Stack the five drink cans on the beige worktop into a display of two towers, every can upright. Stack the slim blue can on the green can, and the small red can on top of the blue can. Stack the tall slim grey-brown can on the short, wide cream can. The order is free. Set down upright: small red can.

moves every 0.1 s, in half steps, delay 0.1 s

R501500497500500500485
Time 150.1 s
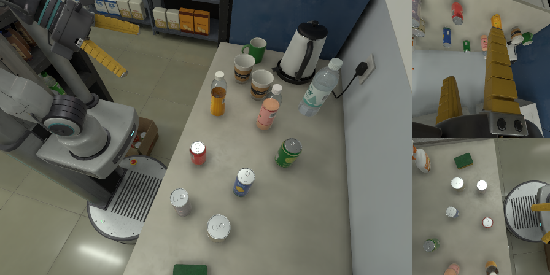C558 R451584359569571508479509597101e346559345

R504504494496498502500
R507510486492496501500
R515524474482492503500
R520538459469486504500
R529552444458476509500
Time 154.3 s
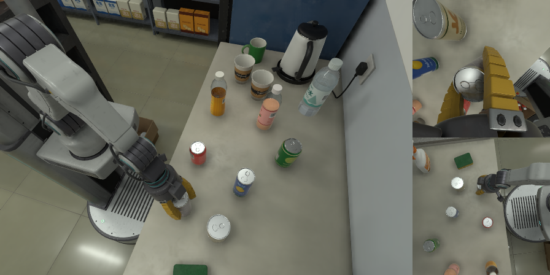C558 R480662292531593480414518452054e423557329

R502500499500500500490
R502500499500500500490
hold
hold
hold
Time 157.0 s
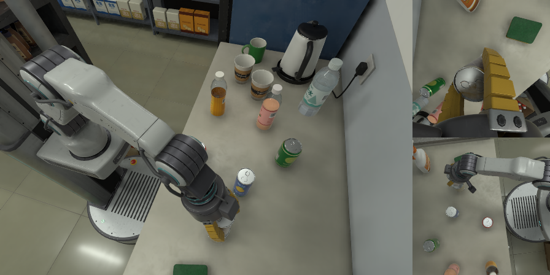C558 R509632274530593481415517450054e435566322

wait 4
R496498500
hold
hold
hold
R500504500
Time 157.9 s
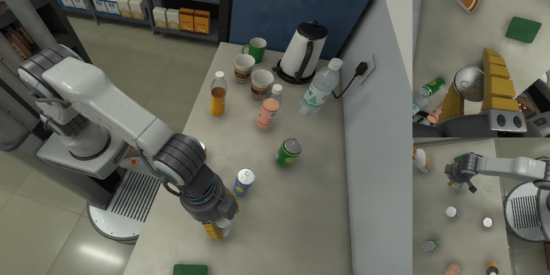C558 R508632275530593481415517450054e434566322

R501512502
R501520502
R501524502
R498524501
R498518501
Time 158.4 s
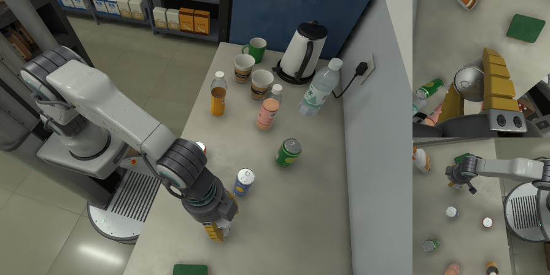C558 R508638275530593481415517450054e435567321

R498512501
R500508500
hold
hold
R499502498500498500528
hold
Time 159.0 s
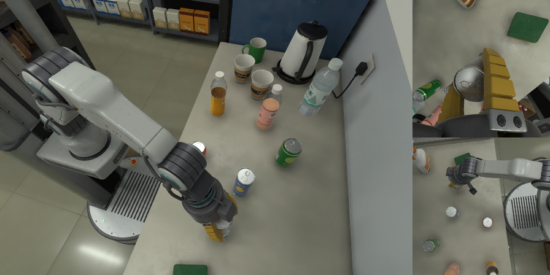C558 R508639275530593481415517450054e435567321

R499502498500500500500
hold
hold
hold
hold
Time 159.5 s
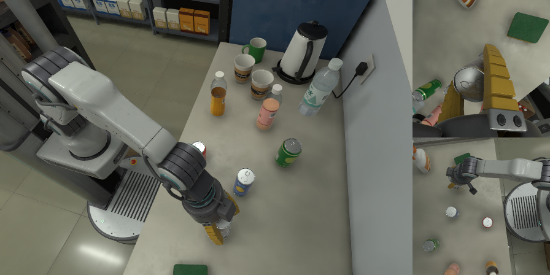C558 R508640275530593481415517450073e435567321

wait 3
R500500500
hold
hold
R496490502
R494476502
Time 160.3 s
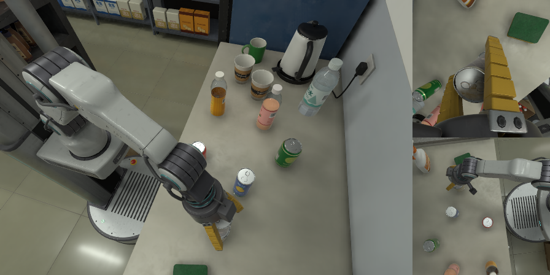C558 R508639275530593481415517450085e435567321

R491454504
R490438507
R490432513
R492438523500496500500
R501448543498492496500
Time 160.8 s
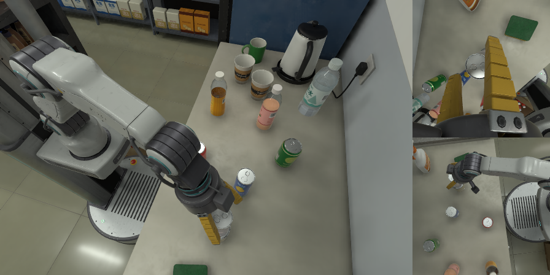C558 R506624278531593481416517449085e431562325

R512462564496488491500
R524482581491484484500
R532502591491480478500
R536526591491480478500
R538544584492482477500
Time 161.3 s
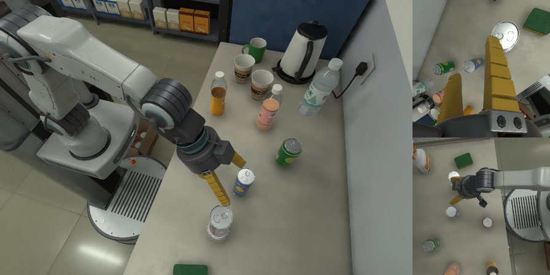C558 R512621299547586480428525435085e424556336

R534552570493486479500
R525550554496490480500
R519540533496494486500
R512528517499496492500
R507514506
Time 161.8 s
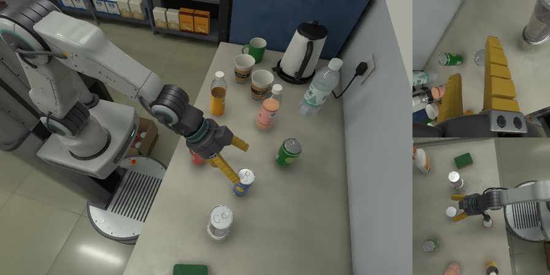C558 R518633311561577481438532428085e425556340

hold
hold
hold
R504510498
R509522496
R517544493
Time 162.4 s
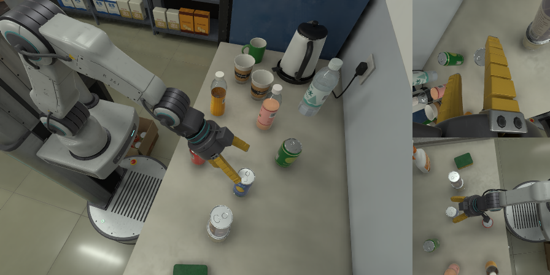C558 R519636311561577481438532428085e427557339

R523562492499500498500
R527574491
R527574491
R522564491
R517550493500500500460
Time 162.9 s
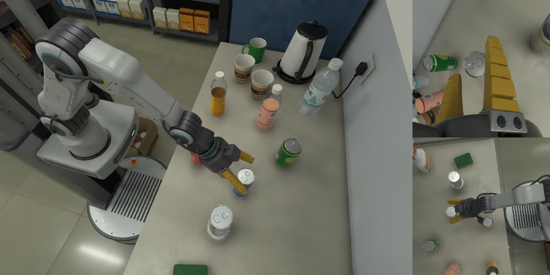C558 R526653309562576481438532428085e439565335

R511534495500500500460
R507520497500500500460
R504508498500500500460
R499502498500500500460
R499500498500500500460
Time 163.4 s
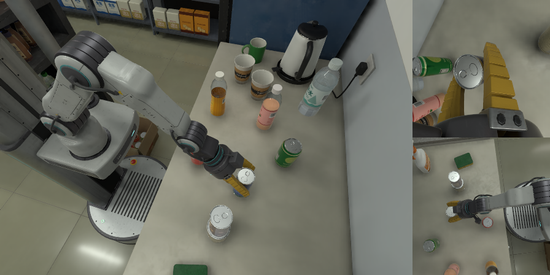C558 R528659308561577481438532428061e443568334

R499498498500500500460
R499498498500500500490
R499498498499500498490
R499498498499500498490
hold
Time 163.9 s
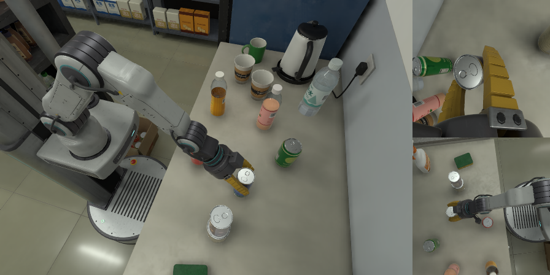C558 R528659308562577481438532428058e443568334

hold
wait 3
R499498498
hold
hold
R499494498
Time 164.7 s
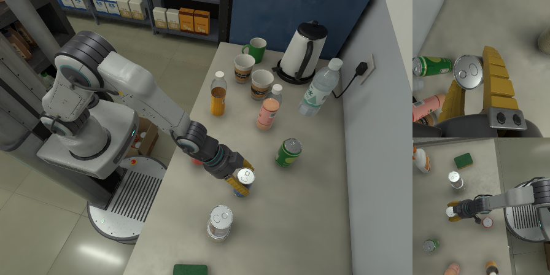C558 R528659308562576481438532428058e443568334

R499482498e500484500
R499466498e500466500
R499452498e498456501
R497444499e493452503
R497448499e494454502
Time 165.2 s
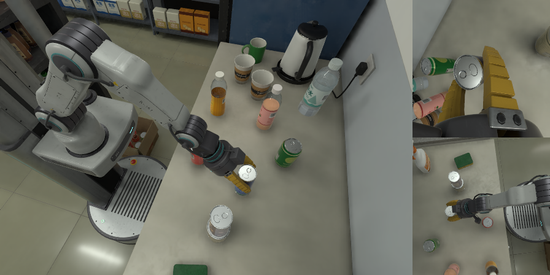C558 R528649308562576481438532428058e442560334

R499454498e498458501
R500460500e500460500
R500458500e500460500
R497460499e500460500
R499468498e504464498
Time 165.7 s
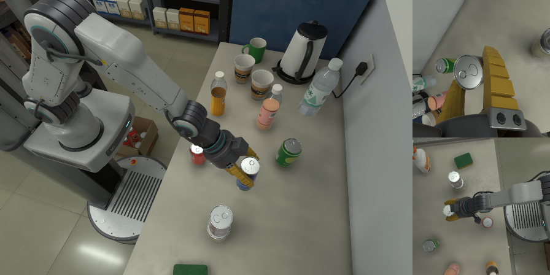C558 R528638308562576481438532428058e442549334

R499482498e506476498
hold
R497500499
hold
hold
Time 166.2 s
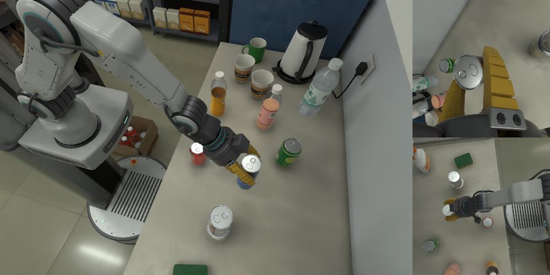C558 R528636308562576481438532428058e443546334

R503494503
R510492509500498500500
R521488515500496500500
R531484522500494500500
R543474530500492500500
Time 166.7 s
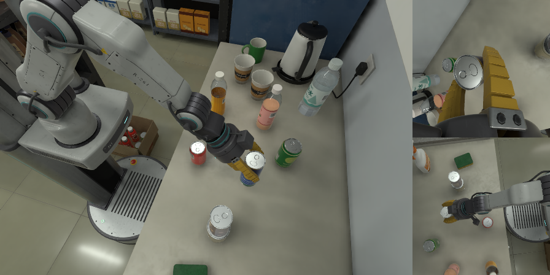C558 R533634311562577483440532426058e444547335

R552464536500490500500
R563458545500490500500
R569456551500488500500
R577458554500488500500
R578464556500488500500
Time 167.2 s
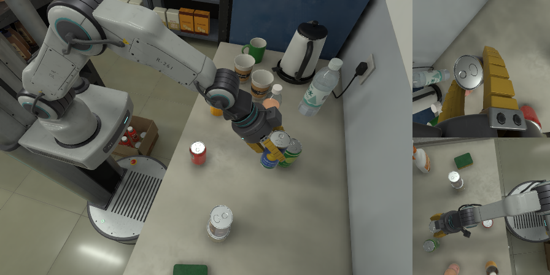C558 R550624323562578489447531421058e451552340

R577474552499490498500
R572480547501490497500
R561490537501492497500
R547496528499494498500
R531502517
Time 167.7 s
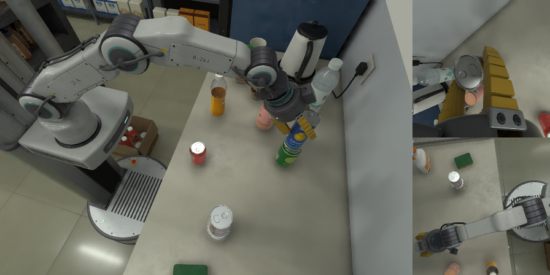C558 R568621335562578494454531417058e463568344

R515502511501498497500
R505500502
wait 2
R497496497500500500500
hold
R497498499
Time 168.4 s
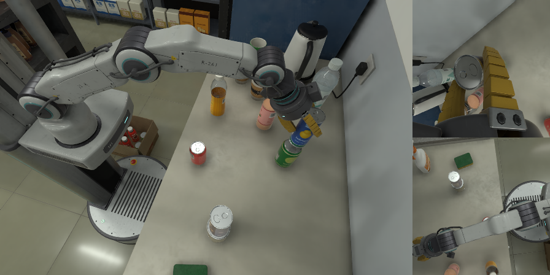C558 R570622336563578495454531417058e465572344

R496504500
R496512500
R495518498
R495522498501500502500
R496520500
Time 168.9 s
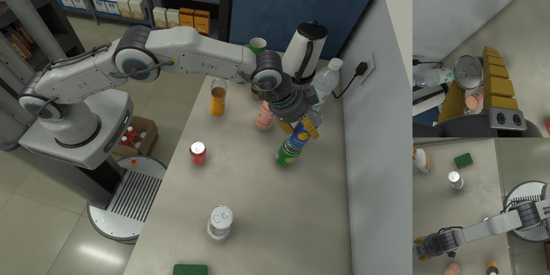C558 R569626336562578495454531417058e465572344

R497518499
R497514499
R497508497
hold
hold
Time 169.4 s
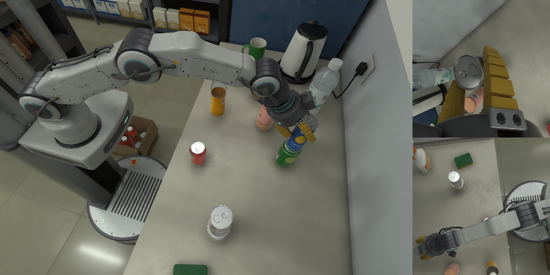C558 R569630336562578495454531417058e466573344

hold
hold
R497500499500500500523
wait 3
R498500496
hold
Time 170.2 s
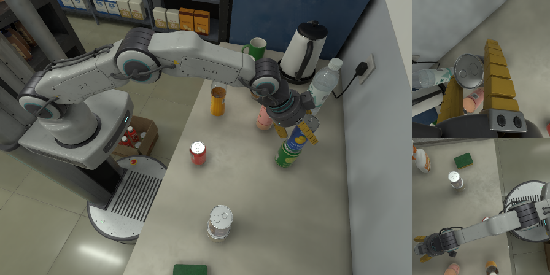C558 R569630336562578495454531417084e466573344

hold
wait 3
R495488498500500500507
R489474500
R480452500
R472436501
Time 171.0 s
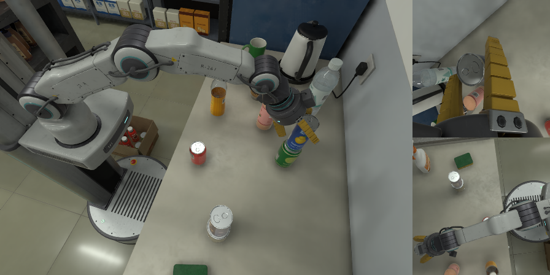C558 R568625337562578495454531417084e464569344

R457432501
R444442502
R425454502501502497500
R409464502500502496500
R399468502500500496500
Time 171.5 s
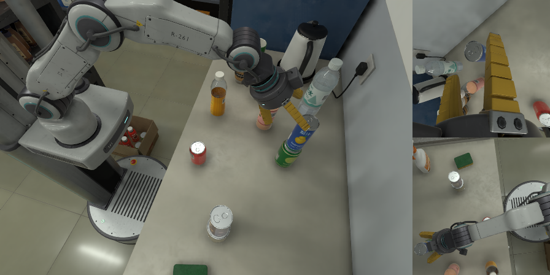C558 R551611337564577495454532417091e448548346

R392472502498500496500
R392474500500502496500
R391474499
R392472500499502498500
R392470500498502496500
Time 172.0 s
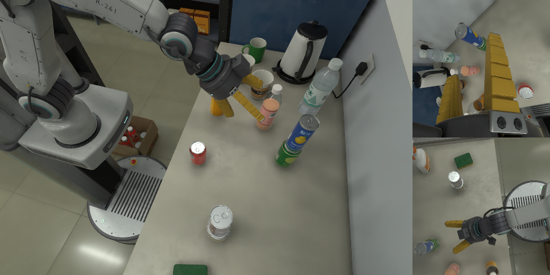C558 R522603338568573493455534417091e421531348

R393470500500502496500
R393468500500502496500
R396468501499502498500
R396466501499502498500
R407470501499502498500
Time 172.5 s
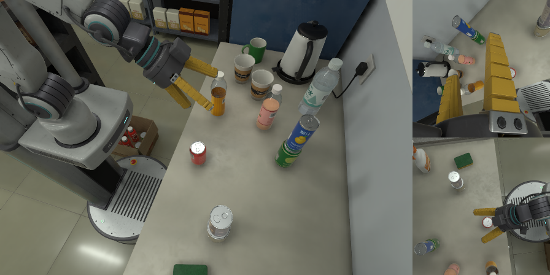C558 R493594339571570492456536418091e390525351

R418474500499502498500
R443482498499502498500
R464488498
R486496497
R497498499
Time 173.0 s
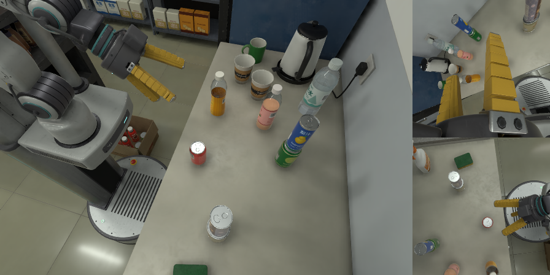C558 R479590339573568490455536418091e373527353

hold
hold
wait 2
R503502497
R505502496
hold
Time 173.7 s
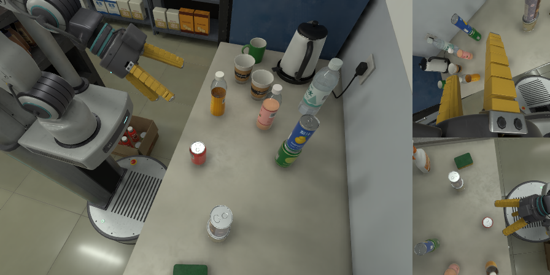C558 R479590339572568491455536418091e373526353

hold
hold
R502502499
R502508499e500508500
R501520497e500518500
R501530497e498530501
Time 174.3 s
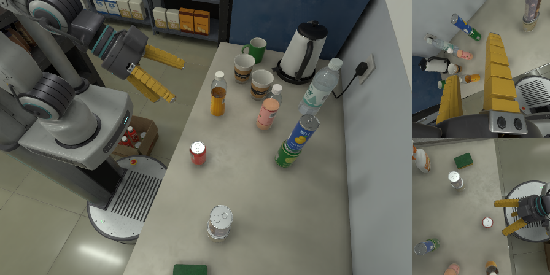C558 R479592339572568491455536418091e373528353

R501538497e500538500
R501546497e502542499
R501552497e504542498
R502550499e504542498
R502546499e500542500
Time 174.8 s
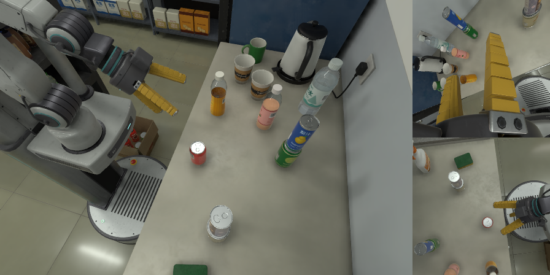C558 R479604339572568491455536418091e374539353

R501542497e500542500
R501542497e500542500
R501540497e498542501
R501542497e500542500
R501542497e500542500
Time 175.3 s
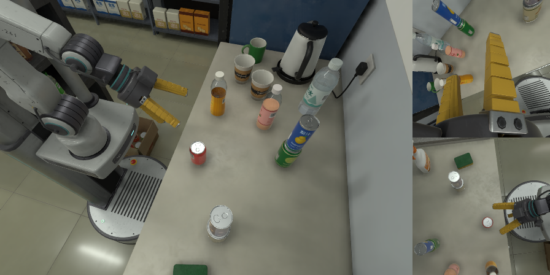C558 R479616339573568491455536418091e374550353

R502540499e500542500
R502540499e500542500
R501542497e500542500
R501542497e500542500
R501544497e500542500
